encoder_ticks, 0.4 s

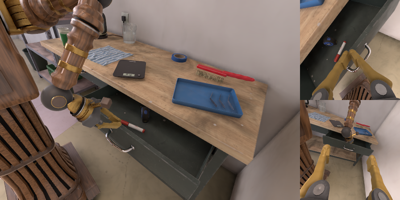R joints 137 21 14 103 54 -65 40, 444 -68 363, -13 95 -29, 99 15 6, 100. L joints 116 24 30 118 -110 -79 -31, 434 322 150, 25 66 -71, 85 -50 -15, 0. Torso joints 391. Camera 756 138 546, -53 58 -61, 69 72 8
3609,2287,2206,3225,2665,1312,2506,100,3367,2325,2391,3393,793,1153,1698,0,391

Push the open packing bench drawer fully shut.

3608,2287,2207,3224,2664,1312,2505,100,3184,2130,2434,3157,903,1026,1871,0,391
